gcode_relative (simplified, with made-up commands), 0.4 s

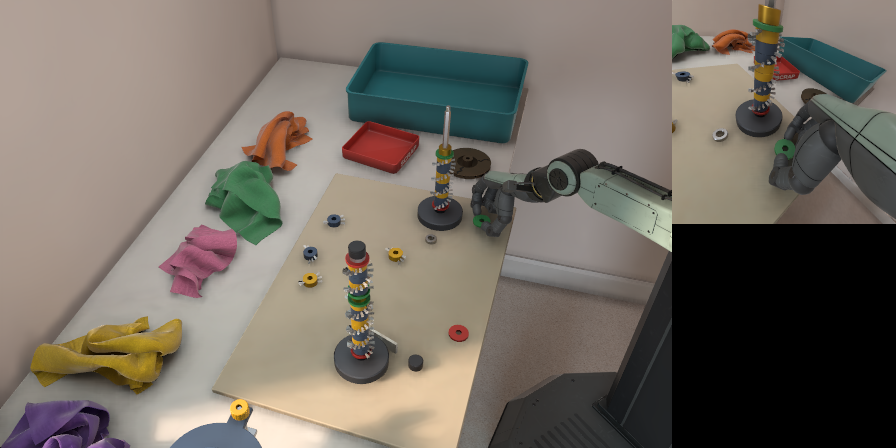R 154 -400 24, 35 -12 -93, -32 -95 0, 16, tips 23 31 129, 23 79 131, 8 53 82, -13 50 72. Camera 879 333 960, -34 -65 -68, -86 50 -5

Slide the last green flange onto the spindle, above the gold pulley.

G91 G1 X-2.2 Y-13.8 Z76.4 A-0.3 B-0.3 C6.6 S0.7
M100 (thumb) 0.3 1.2 -0.5
M100 (index) 0.3 0.0 0.1
M100 (middle) 0.0 0.6 -4.3
M100 (ring) 0.0 1.3 -3.7
